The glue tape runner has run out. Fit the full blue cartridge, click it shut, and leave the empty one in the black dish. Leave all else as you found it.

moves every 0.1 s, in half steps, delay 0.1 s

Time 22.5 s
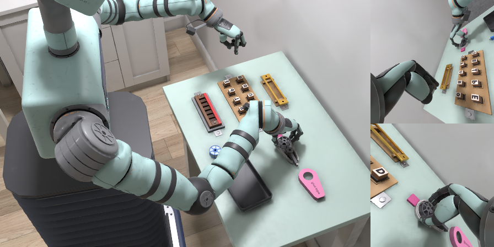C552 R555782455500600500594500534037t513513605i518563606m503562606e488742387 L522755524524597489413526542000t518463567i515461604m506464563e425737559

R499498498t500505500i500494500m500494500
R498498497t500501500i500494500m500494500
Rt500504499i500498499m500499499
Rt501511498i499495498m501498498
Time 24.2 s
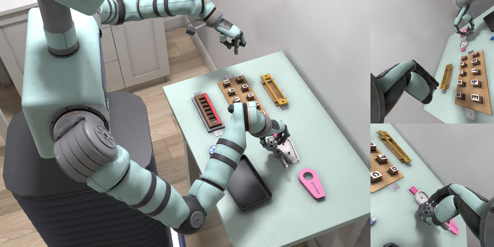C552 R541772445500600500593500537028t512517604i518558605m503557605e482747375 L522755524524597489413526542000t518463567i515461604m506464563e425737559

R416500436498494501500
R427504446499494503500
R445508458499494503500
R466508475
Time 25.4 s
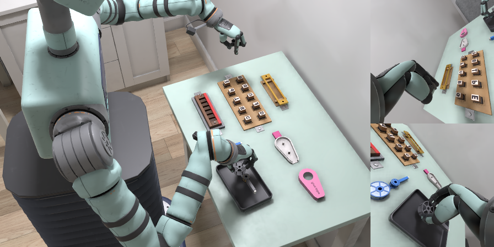C552 R519775429500600500591500542028t513517604i518558605m503557605e464752356 L522755524524597489413526542000t518463567i515461604m506464563e425737559

R494524499500504500500
R496518498
R497510499
R499506498
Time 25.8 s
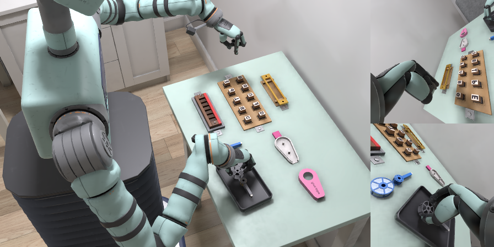C552 R518780429500600500592500539028t514517604i518558605m503557605e461754357 L522755524524597489413526542000t518463567i515461604m506464563e425737559

R499502498
hold
hold
R497498499t500508499i499494499m500497499
Rt501500500i500499500m500499500
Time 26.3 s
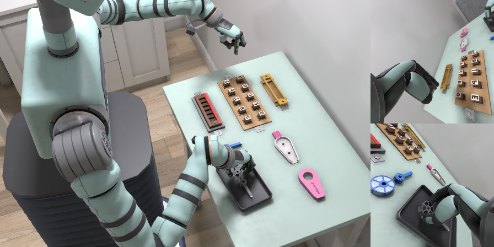C552 R518782429500600500592500539028t514517604i518558605m503557605e461754357 L522755524524597489413526542000t518463567i515461604m506464563e425737559

R499498498t500499500i500501500m500501500
Rt500499500i500502500m500502500
Rt500499500i500502500m500503500
R499494498t500498500i500503500m500503500
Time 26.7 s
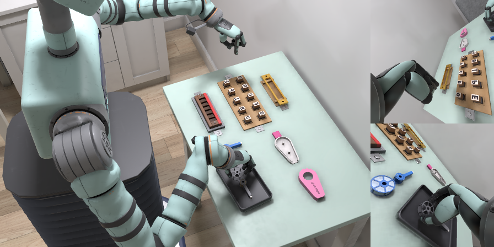C552 R518782429500600500592500539032t514514604i518560605m503558605e461754357 L522755524524597489413526542000t518463567i515461604m506464563e425737559

R499486498t500492500i500509500m500511500
R498476501500498500500t499493500i500509500m500511500
R505462511500490500500t499495500i500507500
R508454519500476500500
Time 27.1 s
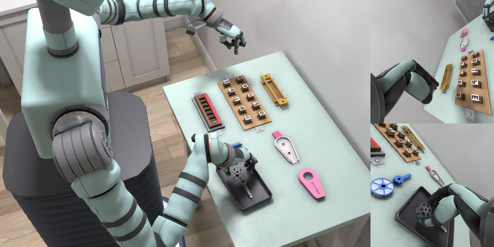C552 R519778429500600500592500540048t513508605i518569605m503569605e462754357 L522755524524597489413526542000t518463567i515461604m506464563e425737559

R492466524500454500500
R475482527500436500500
R463492528501426502500
R458496526501420502500i500501500
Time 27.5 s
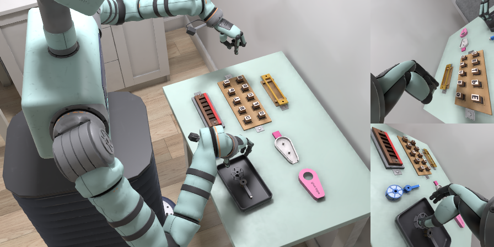C552 R516772435500600499570500572051t513507605i518570605m503571605e469749355 L523755524524597489413526542000t518463567i515461604m506464563e425737559

R461498531501418502500
R468498534501420502500
R471498536501420502500
R473500535501422502500
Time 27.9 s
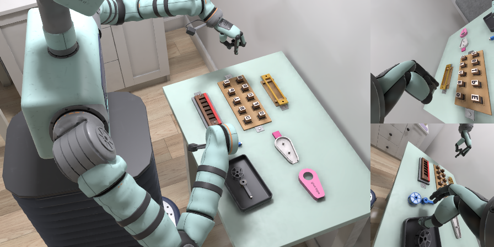C552 R509772442501600499524501597051t513507604i518571605m503571605e479741352 L522755524524597489413526542000t518463567i515461604m506464563e425737559

R475510531501430502500e533490538
R478518525501444502500
R486518515501466502500
R493512504501484502500
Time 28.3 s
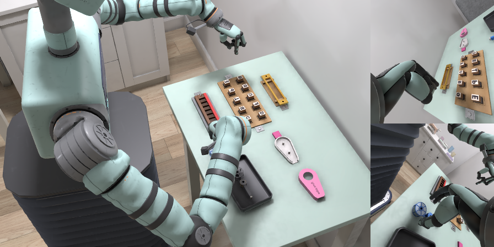C552 R504775449500600499473501596051t513507604i518571605m503571605e486738360 L523755524523597489413526542000t518463567i515461604m506464563e425737559

hold
R499500498
hold
hold
hold
